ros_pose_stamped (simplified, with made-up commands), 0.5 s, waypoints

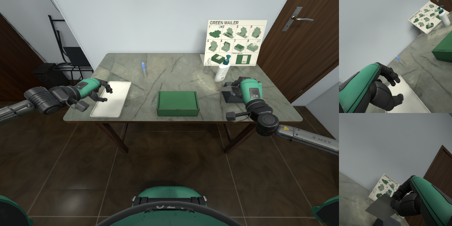R 546 -288 938, 80 -1 -60, 60 -1 80, 0, tips 14 43 123, 19 53 126, 4 54 125, -12 47 121, -28 49 109. L 532 293 902, 40 -13 -91, -86 30 -42, 26, tips 15 -26 124, 24 -68 126, 6 -67 125, -10 -40 66, -21 -39 59. Base. Head 0 45. Camera 137 0 1282, 61 0 -79, 0 -100 0
right_pose: {position: {x: 0.5458, y: -0.2885, z: 0.9383}, orientation: {x: 0.636, y: 0.627, z: 0.318, w: 0.318}}
right_gripper: {position: 0.0000}
right_thumb: {thumb_x: 0.0143, thumb_y: 0.0433, thumb_z: 0.1234}
right_index: {index_x: 0.0190, index_y: 0.0530, index_z: 0.1256}
right_middle: {middle_x: 0.0044, middle_y: 0.0540, middle_z: 0.1252}
right_ring: {ring_x: -0.0120, ring_y: 0.0468, ring_z: 0.1205}
right_little: {little_x: -0.0277, little_y: 0.0489, little_z: 0.1093}
left_pose: {position: {x: 0.5324, y: 0.2928, z: 0.9020}, orientation: {x: -0.565, y: 0.796, z: -0.175, w: 0.128}}
left_gripper: {position: 0.0261}
left_thumb: {thumb_x: 0.0151, thumb_y: -0.0265, thumb_z: 0.1243}
left_index: {index_x: 0.0241, index_y: -0.0676, index_z: 0.1258}
left_middle: {middle_x: 0.0065, middle_y: -0.0674, middle_z: 0.1252}
left_ring: {ring_x: -0.0097, ring_y: -0.0405, ring_z: 0.0662}
left_little: {little_x: -0.0214, little_y: -0.0392, little_z: 0.0594}
base: {forward: 0.0000, left: 0.0000, turn_left: 0.000}
head: {pan: 0.000, tilt: 0.786}

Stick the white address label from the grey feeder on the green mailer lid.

right_pose: {position: {x: 0.5732, y: -0.1661, z: 0.9350}, orientation: {x: 0.639, y: 0.624, z: 0.316, w: 0.320}}
right_thumb: {thumb_x: 0.0172, thumb_y: 0.0602, thumb_z: 0.1164}
right_index: {index_x: 0.0194, index_y: 0.0389, index_z: 0.1197}
right_middle: {middle_x: 0.0045, middle_y: 0.0474, middle_z: 0.1217}
right_ring: {ring_x: -0.0119, ring_y: 0.0466, ring_z: 0.1204}
left_pose: {position: {x: 0.5324, y: 0.2930, z: 0.9016}, orientation: {x: -0.565, y: 0.796, z: -0.175, w: 0.128}}
left_thumb: {thumb_x: 0.0150, thumb_y: -0.0266, thumb_z: 0.1243}
left_index: {index_x: 0.0238, index_y: -0.0683, index_z: 0.1253}
left_middle: {middle_x: 0.0062, middle_y: -0.0675, middle_z: 0.1250}
left_ring: {ring_x: -0.0097, ring_y: -0.0405, ring_z: 0.0663}
left_little: {little_x: -0.0207, little_y: -0.0387, little_z: 0.0594}
